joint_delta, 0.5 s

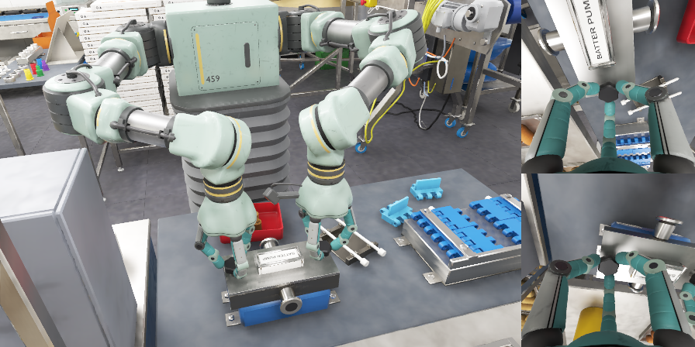R joints 88 18 -94 74 -123 103 134, 581 -83 119, 0 0 -100, 33 94 0, 29, tips 0 -22 147, 21 9 147, -19 13 146. L joints 98 16 -112 74 -102 87 -131, 581 83 119, 0 0 -100, -95 -32 0, 29, tips 0 22 147, 16 -14 147, -23 -10 147. Torso joints 409. Base. Camera 1060 -120 590, -84 17 -52, 22 97 -4

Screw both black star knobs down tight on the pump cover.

R547560507636486503506537t500479500i516512500m482508500 L560561509633470488578538t500520499i521492499m485489499
